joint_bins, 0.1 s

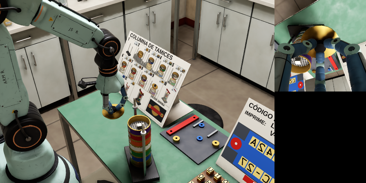R joints 8 -9 135 1 50 -42, 288 -34 243, 1 1 -100, 84 55 1, 16, tips 0 -16 146, 13 8 147, -15 8 146. Torso joints 321. Base. Camera -131 -763 922, 47 65 -59, 79 -61 -4

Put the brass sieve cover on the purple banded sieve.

138 132 120 127 132 116 3 128 128 128 128 128 128 128 128 128 128 128 128 128
